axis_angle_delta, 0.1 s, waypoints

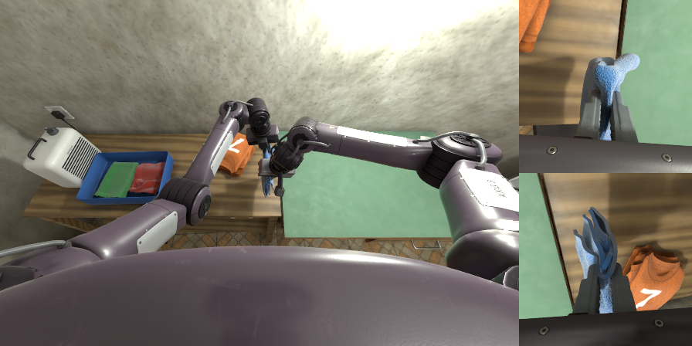R 465 -32 228, 21 20 -96, -5 98 20, 10. L 586 -27 230, 6 -18 -98, -1 -98 18, 9. Base. Head 0 60. Camera 124 3 854, 50 0 -87, 0 -100 0

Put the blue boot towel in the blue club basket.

right position: 0.0 0.0 0.0; rotation: -0.60 0.61 -0.52 0.4; gripper: 0.6
left position: 0.0 0.0 0.0; rotation: 0.82 0.11 0.56 0.3; gripper: 0.6
base: -0.3 3.5 0.3
head: 0.9 -0.4
